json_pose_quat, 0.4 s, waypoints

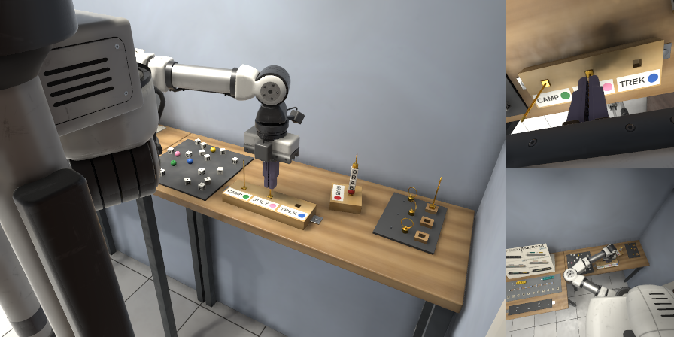R 611 26 864, -1 0 -100, 15 -99 0, 2. Base. Camera 50 -386 1323, 66 54 -52, 63 -77 -1
{"arm": {"position": [0.611, 0.026, 0.864], "rotation": [0.001, 0.997, 0.074, -0.003], "gripper": 0.002}, "base": [0.000, 0.000, 0.000]}

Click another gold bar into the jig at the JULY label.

{"arm": {"position": [0.611, 0.025, 0.865], "rotation": [0.002, 0.997, 0.074, -0.003], "gripper": 0.020}}
